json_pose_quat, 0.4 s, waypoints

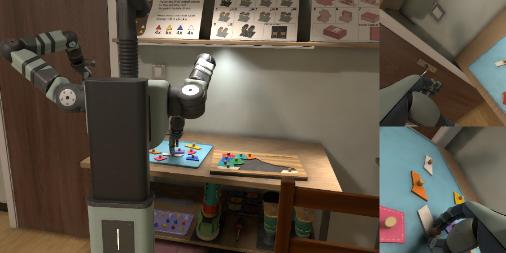R 464 -104 805, -1 0 -100, 98 21 -1, 22, tips 12 21 104, 20 56 106, 6 56 105, -9 34 55. L 441 300 1116, 0 0 -100, -100 0 0, 81, tips 13 10 103, 18 -89 104, 3 -89 105, -11 -90 102. Base. Camera -1097 -281 1364, 96 6 -26, 6 -100 2
{"right": {"position": [0.464, -0.104, 0.805], "rotation": [0.001, -0.627, -0.779, 0.004], "gripper": 0.022, "thumb": [0.012, 0.021, 0.104], "index": [0.020, 0.056, 0.106], "middle": [0.006, 0.056, 0.105], "ring": [-0.009, 0.034, 0.055]}, "left": {"position": [0.441, 0.300, 1.116], "rotation": [0.001, 0.707, -0.707, -0.001], "gripper": 0.081, "thumb": [0.013, 0.010, 0.103], "index": [0.018, -0.089, 0.104], "middle": [0.003, -0.089, 0.105], "ring": [-0.011, -0.090, 0.102]}, "base": [0.000, 0.000, 0.000]}

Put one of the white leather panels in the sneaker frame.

{"right": {"position": [0.463, -0.103, 0.803], "rotation": [0.001, -0.627, -0.779, 0.003], "gripper": 0.017, "thumb": [0.013, 0.025, 0.104], "index": [0.020, 0.052, 0.106], "middle": [0.006, 0.053, 0.105]}, "left": {"position": [0.440, 0.300, 1.116]}}
